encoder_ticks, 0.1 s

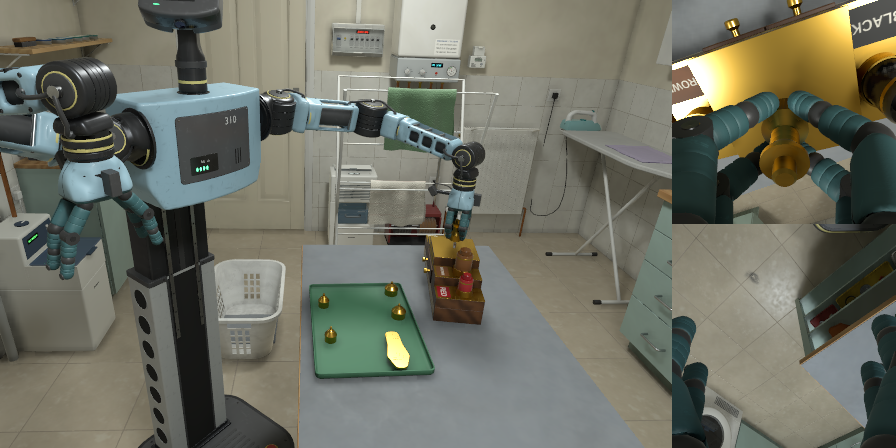R joints 28 112 -8 124 119 -96 -62, 328 -371 393, 0 0 -100, 0 100 0, 112, tips 19 -66 131, 19 66 131, -19 66 131, -19 -66 131. L joints 78 67 -88 69 -91 80 106, 505 490 165, 0 -1 -100, -23 97 -1, 5, tips 20 10 130, 19 -11 130, -19 -8 130, -19 9 130. Torso joints 828. Base. Camera 936 -655 707, -54 74 -41, 80 60 4
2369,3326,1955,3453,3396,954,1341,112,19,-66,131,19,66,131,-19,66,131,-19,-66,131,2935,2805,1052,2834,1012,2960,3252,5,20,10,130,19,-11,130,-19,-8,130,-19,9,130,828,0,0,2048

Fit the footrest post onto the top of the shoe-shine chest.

2370,3327,1953,3453,3397,954,1341,112,19,-66,131,19,66,131,-19,66,131,-19,-66,131,2933,2804,1051,2831,1009,2955,3255,0,19,1,126,19,3,124,-19,5,123,-19,-5,123,828,0,0,2048
